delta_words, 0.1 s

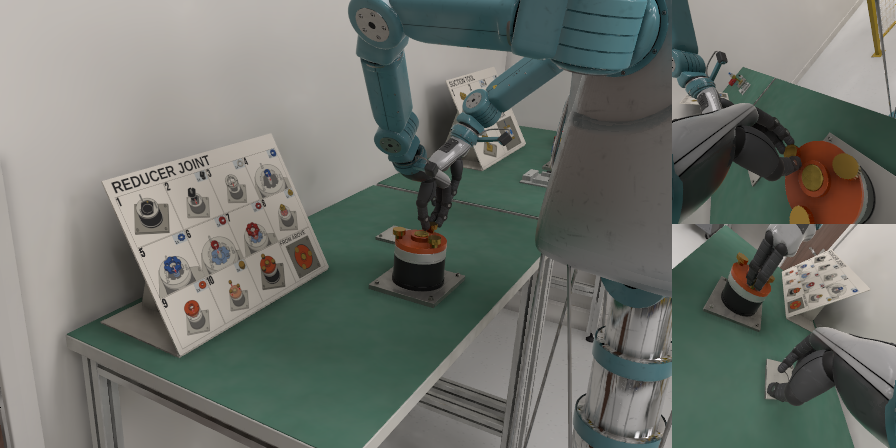R 250 485 1447, 0 100 0, -88 0 -47, 10, tips 16 29 124, 15 65 126, 7 43 74. L 199 468 1256, 0 100 1, -71 0 -71, 17, tips 18 -30 124, 24 -63 125, 6 -61 124. Base. Camera 589, 1 36 93, 100 -3 0

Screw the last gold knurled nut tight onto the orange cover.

R up 1 open 1t500499500i500501499m500500500 L right 3 up 1 near 1 cw 20 close 15t498484495i499508498m500506497
